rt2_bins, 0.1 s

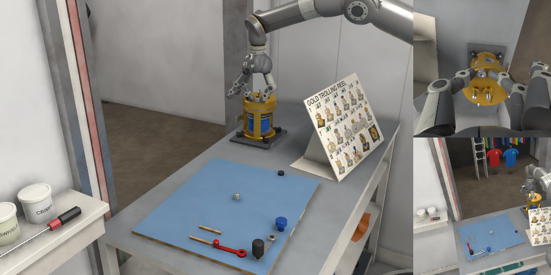R 787 -32 1005, 0 0 -100, 100 5 0, 26, tips 0 -26 175, 30 107 171, 0 23 177, -30 102 173. Base. Camera 100 1320 1522, 52 -75 -41, -83 -55 -4

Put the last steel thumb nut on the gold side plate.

0 128 128 131 128 128 128 205 128 129 129 128 130 127 128 128 128 128 131 126 128 128 128
